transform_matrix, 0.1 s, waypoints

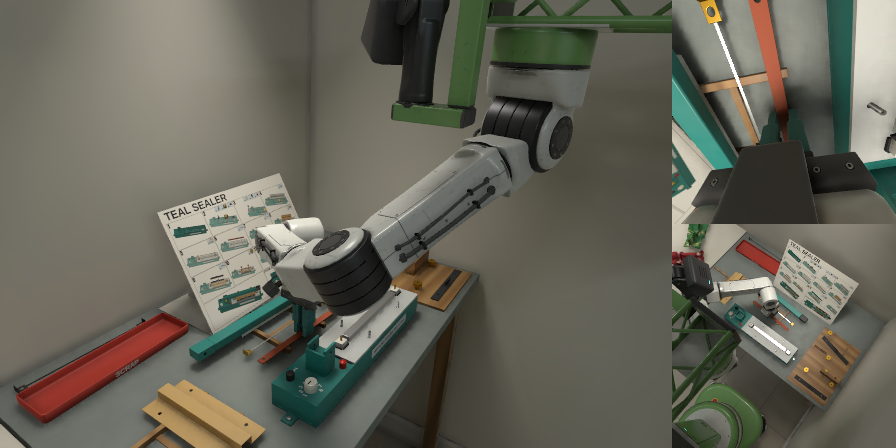R 702 87 27, 0 0 -100, -100 7 0, 15. Base. Camera 208 762 617, 49 -79 -37, -84 -54 3
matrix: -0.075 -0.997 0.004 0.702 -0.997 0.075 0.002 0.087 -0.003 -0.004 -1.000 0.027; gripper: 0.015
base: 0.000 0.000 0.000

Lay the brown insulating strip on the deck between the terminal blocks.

matrix: -0.074 -0.997 0.005 0.693 -0.997 0.074 0.001 0.081 -0.001 -0.005 -1.000 0.087; gripper: 0.000
